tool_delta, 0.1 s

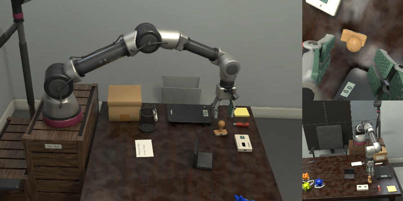R 366 1064 1656, 0 100 0, -99 0 -16, 65. Camera 1184, 1 52 85, 100 -3 0

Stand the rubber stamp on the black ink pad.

R505501523500500501491
